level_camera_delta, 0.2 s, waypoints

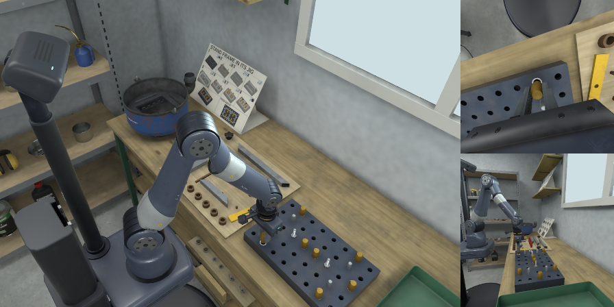R 121 1085 743, 1 100 0, -64 0 77, 23. Base. Camera 1169, 0 68 73, 100 -1 0

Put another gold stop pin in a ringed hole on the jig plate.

R500510500500500500477 B500500500
